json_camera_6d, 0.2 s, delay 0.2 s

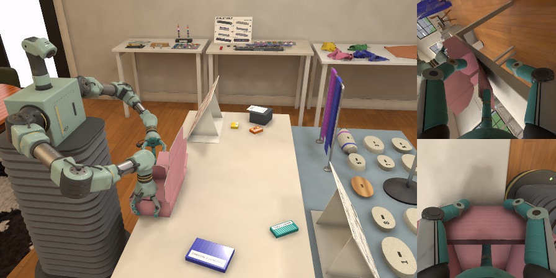R -250 296 1381, 1 90 43, -77 -26 58, 68, tips 0 -43 146, 37 22 146, -35 20 146. L -278 96 1720, 19 82 -54, -11 56 82, 79, tips 0 48 146, 41 -24 146, -41 -23 147. Base. Camera 942, -2 -87 -48
{"right": {"position": [-0.250, 0.296, 1.381], "rotation": [-0.633, 0.339, -0.696, -0.774, -0.264, 0.575], "gripper": 0.068, "thumb": [0.000, -0.043, 0.146], "index": [0.037, 0.022, 0.146], "middle": [-0.035, 0.020, 0.146]}, "left": {"position": [-0.278, 0.096, 1.720], "rotation": [-0.976, 0.101, -0.195, -0.105, 0.563, 0.820], "gripper": 0.079, "thumb": [0.000, 0.048, 0.146], "index": [0.041, -0.024, 0.146], "middle": [-0.041, -0.023, 0.147]}, "base": [0.000, 0.000, 0.000]}

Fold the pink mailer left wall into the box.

{"right": {"position": [-0.251, 0.306, 1.386], "rotation": [-0.634, 0.314, -0.706, -0.773, -0.258, 0.580], "gripper": 0.085, "thumb": [0.000, -0.042, 0.147], "index": [0.037, 0.022, 0.146], "middle": [-0.058, 0.030, 0.148]}, "left": {"position": [-0.273, 0.092, 1.710], "rotation": [-0.984, 0.118, -0.135, -0.045, 0.569, 0.821], "gripper": 0.083, "thumb": [0.000, 0.049, 0.147], "index": [0.042, -0.024, 0.146], "middle": [-0.043, -0.026, 0.146]}, "base": [0.000, 0.000, 0.000]}
